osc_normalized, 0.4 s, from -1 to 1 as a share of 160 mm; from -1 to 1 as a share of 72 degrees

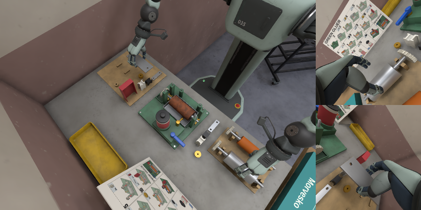R 521 -272 152, 0 0 -100, 100 0 0, 43, tips 13 11 105, 20 67 105, 6 67 105, -8 36 47. L 540 323 109, 1 -1 -100, -100 1 -1, 66, tips 13 0 105, 20 -78 106, 6 -79 105, -8 -34 55. Base. Camera 779 164 715, -26 -34 -90, -72 69 -5

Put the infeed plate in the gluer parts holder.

[0.118, -0.564, -0.353, -0.005, 0.002, 0.000, 0.31, 0.000, 0.000, 0.000, 0.000, 0.000, 0.000, 0.000, 0.000, 0.000, 0.000, 0.000, 0.000, 0.000, -0.002, 0.001, 0.000, 0.000, 0.000, -0.63, 0.000, 0.000, 0.000, 0.000, 0.000, 0.000, 0.000, 0.000, 0.000, 0.000, 0.000, 0.000, 0.000, 0.000, 0.000]
